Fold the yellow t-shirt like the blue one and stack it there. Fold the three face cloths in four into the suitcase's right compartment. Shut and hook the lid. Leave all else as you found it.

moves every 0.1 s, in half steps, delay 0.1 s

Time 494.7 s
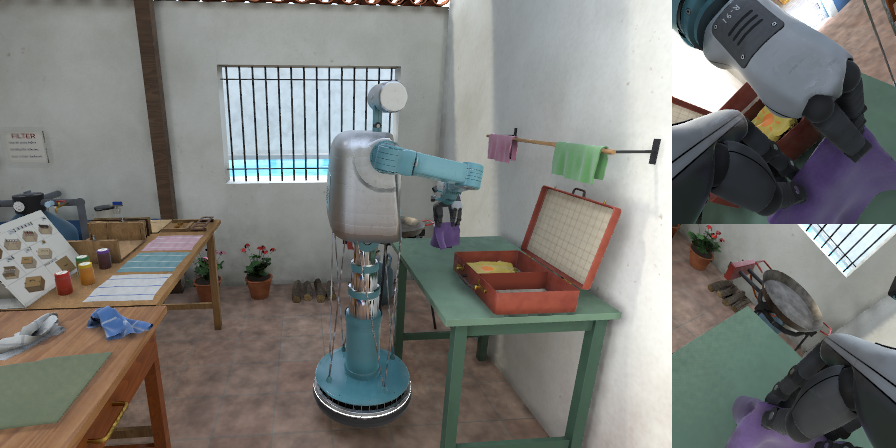C516 R617631696500600500491500600004t515532625i522550625m506552626e617560604 L636631698499600500491500600001t516467625i522450626m504452626e586565768

R523440471e510460467 L521438471500500498500
R522446469500502502500 L520444469
R529464458 L529462456
R537482443500500500500m499490495 L539482441
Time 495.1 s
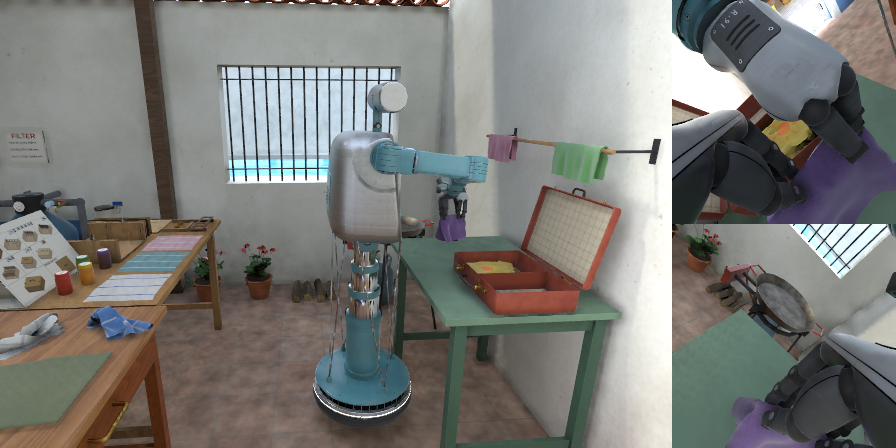C516 R621619690500600500492500600004t515532625i522550625m506552626e619553598 L640619692500600500491500600001t516467625i522450626m504452626e590560766

R544492432 L544492432
R544494432 L542494432e542496434
R542494434t503532487 L542492434e538494433
R539496439 L539492439e534496433
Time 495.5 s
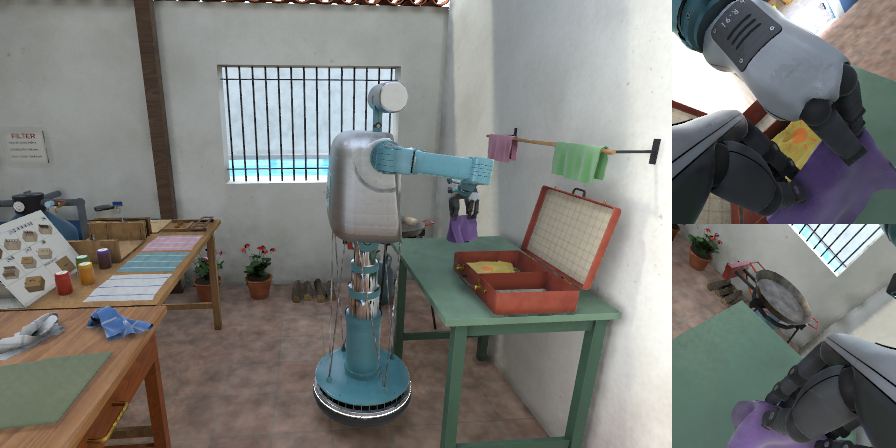C516 R630617676500600500492500600004t515532625i522550625m505552626e618553586 L649617678500600500492500600001t516467625i522450626m504452626e599560753

R525498461m500489494 L525496461e519498457
hold
R500500500
Rm502490495
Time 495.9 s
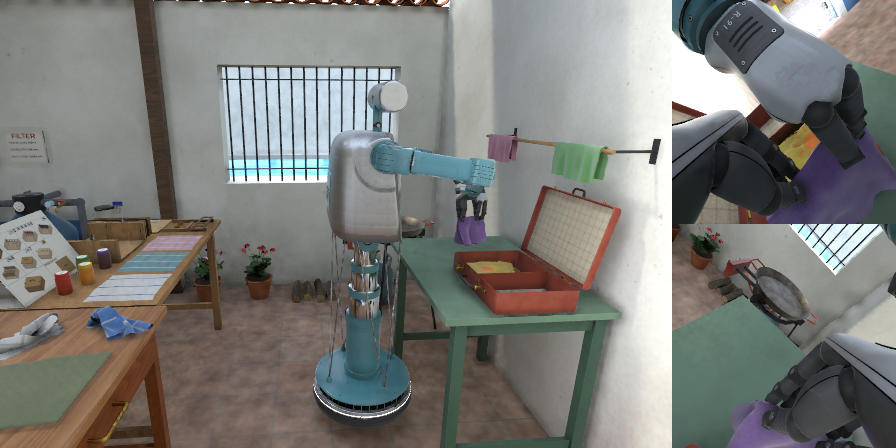C516 R634617669500600500492500600003t515532625i522550625m503551625e616553579 L653616671500600500491500600001t516467625i522450626m504452626e603559743

hold
hold
L500500500
R500498500 L502500500
